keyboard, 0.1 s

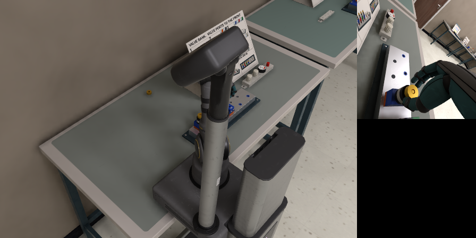R 203 1054 1178, 0 100 0, 98 0 21, 31, tips 13 18 104, 20 62 105, 6 61 105. Base. Camera 1173, 0 71 70, 100 0 0

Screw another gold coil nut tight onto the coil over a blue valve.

> q5 x1
